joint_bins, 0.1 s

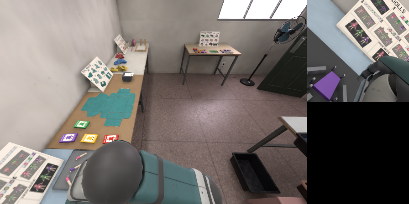R joints -84 36 121 -15 0, 100 513 886, 0 0 -100, 10 99 0, 53, tips 15 1 124, 15 93 125, 6 44 74. Torso joints 673. Base. Head -5 44. Camera 23 166 1629, 72 -6 -69, -8 -100 0

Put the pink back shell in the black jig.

128 128 128 128 128 141 128 128 128 128 128 128 128 128 128 128 106 128 128 128 128
